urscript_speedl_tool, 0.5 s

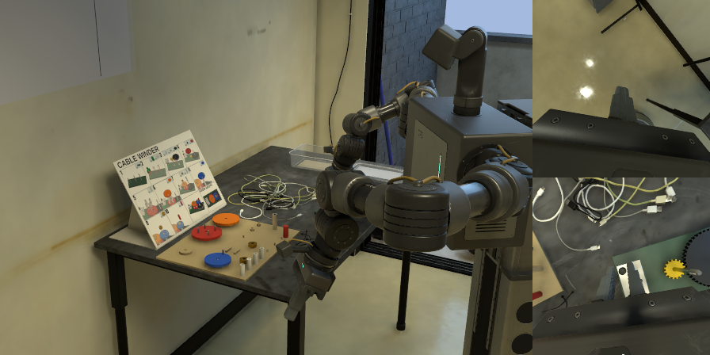R 213 842 2148, -32 90 29, 67 0 74, 21. L 52 722 1178, -42 91 -5, -12 0 99, 0. Base. Camera 925, 0 34 94, 100 0 0

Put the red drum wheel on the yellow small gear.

speedl(in_tool([0.083, -0.162, -0.015, 0.15, 0.00, -0.31]), a=5) # right
rq_move(95) # right
speedl(in_tool([0.000, 0.000, 0.000, 0.00, 0.00, 0.00]), a=5) # left
rq_move(255) # left
set_base([0.000, 0.000, 0.000])
